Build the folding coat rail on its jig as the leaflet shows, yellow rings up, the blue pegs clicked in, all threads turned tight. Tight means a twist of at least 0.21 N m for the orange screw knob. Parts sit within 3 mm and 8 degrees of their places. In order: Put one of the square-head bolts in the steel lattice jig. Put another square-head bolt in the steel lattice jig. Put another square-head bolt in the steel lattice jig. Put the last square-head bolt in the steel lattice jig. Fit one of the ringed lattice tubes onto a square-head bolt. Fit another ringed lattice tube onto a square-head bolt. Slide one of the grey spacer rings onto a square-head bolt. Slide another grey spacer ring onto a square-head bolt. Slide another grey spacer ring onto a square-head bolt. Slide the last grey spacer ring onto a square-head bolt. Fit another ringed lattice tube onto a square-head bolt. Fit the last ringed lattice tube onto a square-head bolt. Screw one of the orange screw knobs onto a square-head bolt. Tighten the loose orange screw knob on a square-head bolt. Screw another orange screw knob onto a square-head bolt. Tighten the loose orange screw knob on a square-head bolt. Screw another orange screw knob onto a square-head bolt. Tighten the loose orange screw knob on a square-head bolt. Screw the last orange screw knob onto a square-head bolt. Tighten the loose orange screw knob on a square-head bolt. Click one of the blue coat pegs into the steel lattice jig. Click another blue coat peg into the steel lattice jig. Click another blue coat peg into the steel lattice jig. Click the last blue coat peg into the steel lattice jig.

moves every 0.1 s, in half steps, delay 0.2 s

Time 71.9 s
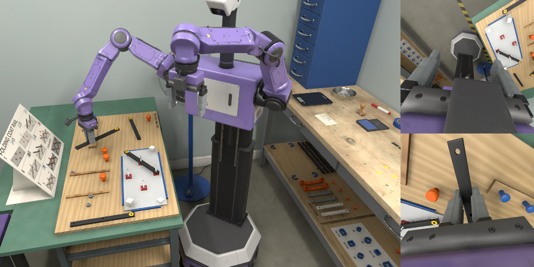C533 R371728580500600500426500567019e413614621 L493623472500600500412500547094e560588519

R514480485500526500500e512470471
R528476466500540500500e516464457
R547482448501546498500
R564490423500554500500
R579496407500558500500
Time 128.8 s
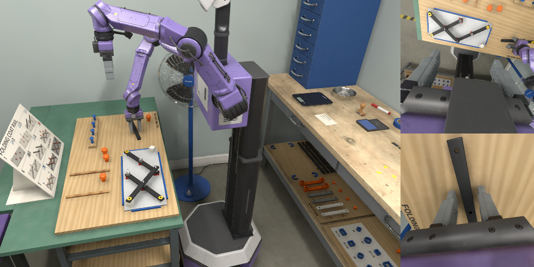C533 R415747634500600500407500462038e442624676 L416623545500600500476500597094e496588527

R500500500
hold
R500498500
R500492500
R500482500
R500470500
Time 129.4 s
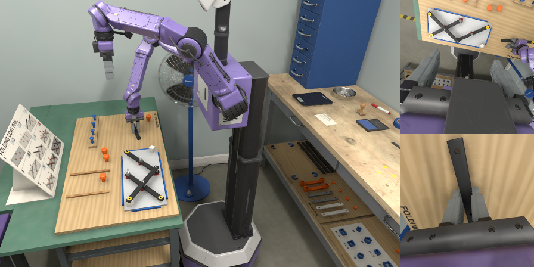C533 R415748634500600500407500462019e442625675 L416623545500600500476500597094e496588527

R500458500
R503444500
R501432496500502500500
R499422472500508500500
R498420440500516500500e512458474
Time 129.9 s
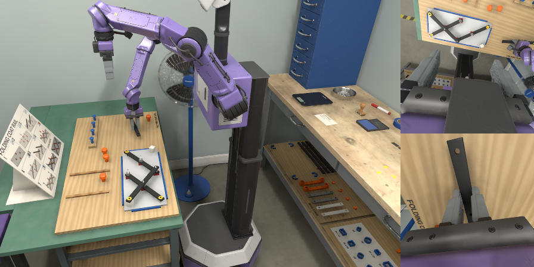C533 R415741634500600500407500463019e445621678 L416624545500600500476500597094e496588527

R498438398500526500500e492468438
R497462366500532500500e473486406
R497484346500536500500e464504389
R495494342500540500500e466516380
R496500341498542499500e473524378
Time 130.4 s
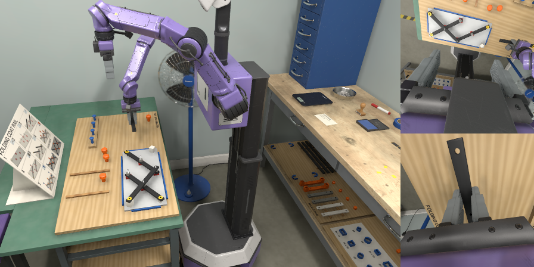C533 R415726619500600500403500476019e446613671 L417623545500600500476500597094e496588528

R497500344497544500500
R497500344499542502500
R497500349499542502500
R498508365499540502500
R497514389499538502500
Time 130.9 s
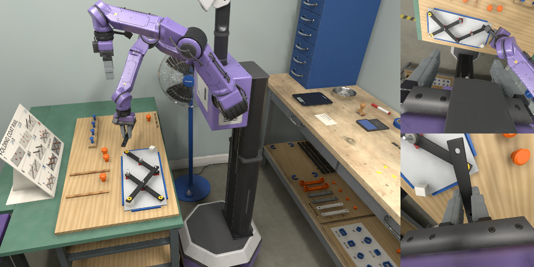C533 R414725584500600501400500508019e440618643 L416623545500600500476500597094e496588528

R496524426499532502500
R496528459499526502500
R497522485499516502500
R497512498
hold
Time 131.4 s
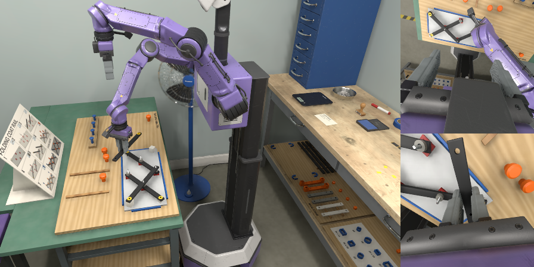C533 R414729561500600500406500535019e441627625 L416624545500600500476500597094e496588528

hold
hold
R512500494e506494492
R525502487e508492486
R547506475e513492477
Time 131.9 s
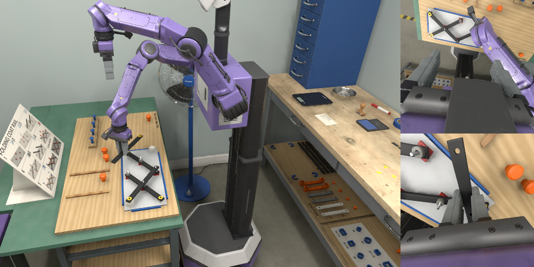C533 R414730560500600500408500538019e441629624 L416623545500600500476500597094e496588528

R561508466e515492474
R568510464
R560506468500502500500
R543504477
R527504485
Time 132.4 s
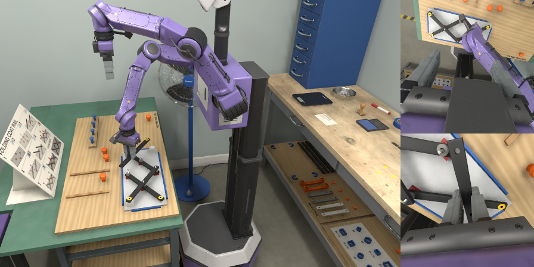C533 R425732554500600500408500538019e444627619 L416623545500600500476500597094e496588528

R512506494
R506508499
R502510501
R500512500
R500514500
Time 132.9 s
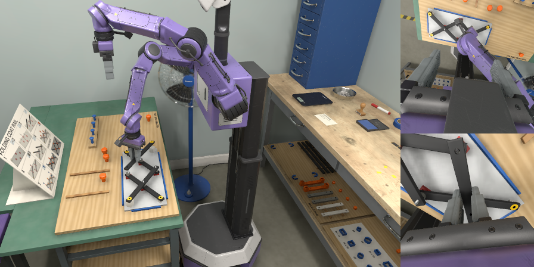C533 R430734552500600500408500539019e445627616 L416624545500600500476500597094e496588528

R500512500
R500510500
hold
hold
R499518502
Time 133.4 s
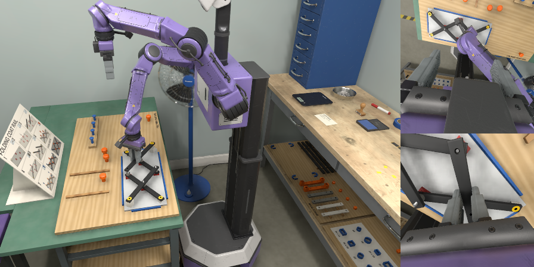C533 R430735552500600500408500539019e445629616 L417623545500600500476500597094e496588528

R500526500
R499530502
R499528502
R499524502
R499524502
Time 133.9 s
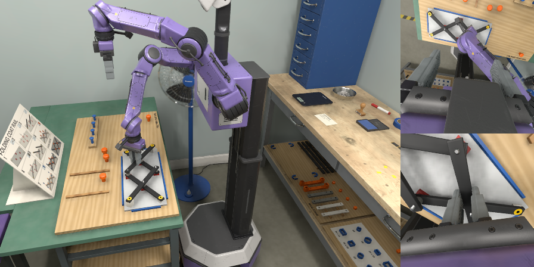C533 R430738551500600500408500539019e445631615 L417623545500600500476500597094e496588528

R500520500
hold
hold
hold
R499510502
R499502502500500500519
